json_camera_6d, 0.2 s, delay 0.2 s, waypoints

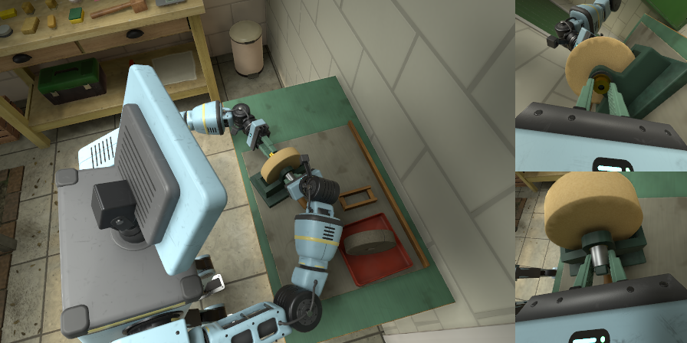R 116 28 1061, -30 -12 94, 85 -49 21, 27. L 51 -64 1112, 54 72 -43, -20 61 77, 27. Base. Camera 1922, -6 -48 -87
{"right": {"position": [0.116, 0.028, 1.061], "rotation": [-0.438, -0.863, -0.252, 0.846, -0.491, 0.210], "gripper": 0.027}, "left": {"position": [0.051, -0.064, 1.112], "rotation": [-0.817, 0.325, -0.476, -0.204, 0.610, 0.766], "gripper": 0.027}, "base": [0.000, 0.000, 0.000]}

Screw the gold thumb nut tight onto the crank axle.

{"right": {"position": [0.116, 0.027, 1.060], "rotation": [-0.433, -0.864, -0.257, 0.847, -0.487, 0.212], "gripper": 0.000}, "left": {"position": [0.051, -0.064, 1.111], "rotation": [-0.824, 0.346, -0.449, -0.175, 0.598, 0.782], "gripper": 0.022}, "base": [0.000, 0.000, 0.000]}
